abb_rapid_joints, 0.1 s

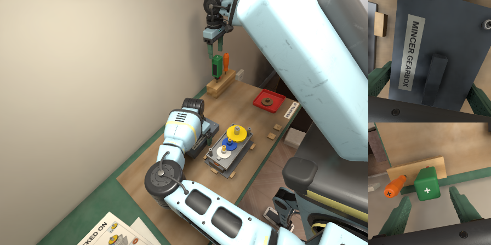R joints 126 26 -87 44 -88 103 -161, 658 -300 262, 0 0 -100, 0 100 0, 64. L joints 106 12 -95 79 83 -82 -22, 532 23 35, 0 0 -100, 100 1 0, 110. Torso joints 424. Base. Camera 210 320 706, 51 -37 -78, -74 -65 -17
T_ROB_R: MoveAbsJ [126.2,25.7,-87.4,44.3,-88.1,102.7,-160.7], vmax, fine, tool0;
T_ROB_R: g_MoveTo 64.3;
T_ROB_L: MoveAbsJ [106.4,12.2,-94.5,78.7,83.2,-82.1,-22.0], vmax, fine, tool0;
T_ROB_L: g_MoveTo 110.0;
Set_torso [424.4];
Set_base [0.0,0.0,0.0];

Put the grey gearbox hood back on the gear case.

T_ROB_L: g_MoveTo 102.0;
Set_base [-0.1,-0.1,0.0];
